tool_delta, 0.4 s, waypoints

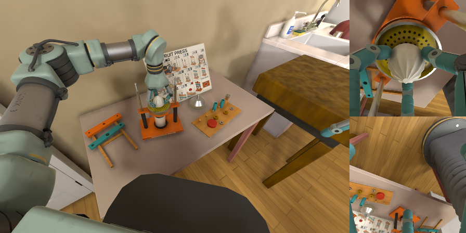R 423 260 148, 0 100 0, -88 0 -48, 142, tips 0 -82 147, 71 41 147, -71 41 147. L -72 413 481, 0 100 1, 99 0 -11, 47, tips 0 29 146, 28 -17 146, -29 -17 146. Base. Camera 600, 0 73 68, 100 0 0

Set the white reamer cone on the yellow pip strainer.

R500500500 L500500516500500500485t500490496i485507495m513508495 B500500500
